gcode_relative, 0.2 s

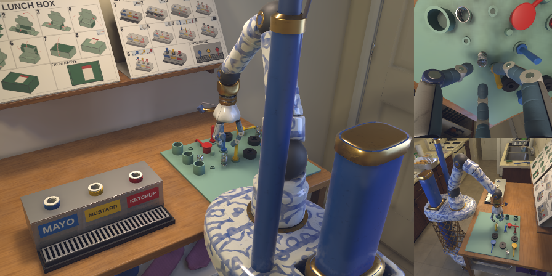R 458 -116 102, 1 0 -100, 25 -97 0, 36, tips 0 -26 147, 23 13 146, -23 13 147. Base. Camera -550 630 790, 73 -49 -47, -54 -84 2

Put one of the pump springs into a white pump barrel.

G91 G1 X0.2 Y-0.5 Z-6.3 A0.0 B0.0 C0.0 S35.6
